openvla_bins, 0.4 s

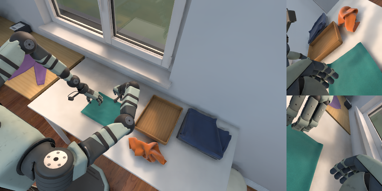R -165 6 1095, -5 58 81, -61 -66 44, 48, tips 12 9 104, 18 70 106, 3 70 105, -11 70 102. L -309 48 1051, -8 59 81, -99 -14 0, 47, tips 12 -10 104, 18 -69 105, 3 -69 105, -11 -70 102. Base. Camera 1028, 7 -60 -80

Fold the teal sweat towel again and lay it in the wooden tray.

106 115 129 133 100 86 174 128 125 128 128 130 128 128 130 128 128 130 128 141 145 109 124 159 168 168 128 130 128 128 126 128 128 126 128 128 126 128 128 128 128
